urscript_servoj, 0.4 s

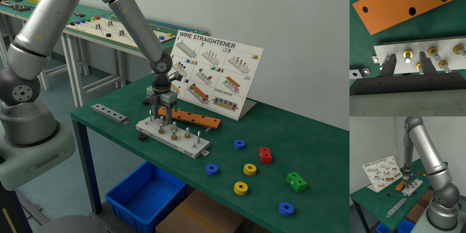R joints 14 32 -18 120 19 31 -46, 423 -211 50, 0 0 -100, 1 -100 0, 52. Torso joints 483. Base. Camera -240 -802 627, 66 53 -54, 63 -78 1
servoj([0.2457, 0.5652, -0.3079, 2.0877, 0.3271, 0.5355, -0.8062])
rq_move(135)
set_torso([0.483])
set_base([0.000, 0.000, 0.0000])

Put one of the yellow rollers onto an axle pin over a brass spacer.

servoj([0.1999, 0.4550, -0.3611, 2.0726, 0.2582, 0.6588, -0.7484])
